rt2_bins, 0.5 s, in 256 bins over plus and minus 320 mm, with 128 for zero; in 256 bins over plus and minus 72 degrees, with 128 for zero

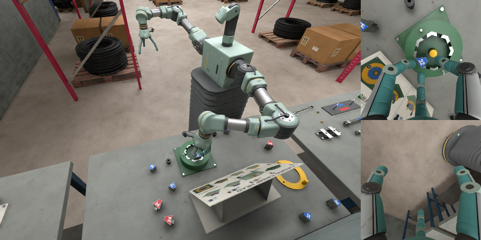R 385 -520 1153, 0 0 -100, 0 100 0, 142, tips 0 -82 147, 71 41 147, -71 41 147. L 419 402 975, 11 -5 -99, -14 -99 4, 39, tips 0 41 147, 18 -10 147, -18 -10 147. Base. Camera 694 776 1702, -29 -62 -73, -91 42 0

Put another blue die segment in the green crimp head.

0 128 128 128 128 128 128 0 128 128 128 128 128 128 128 128 128 124 133 136 128 129 139 192 128 128 128 128 128 128 128 128 128 128 128 128
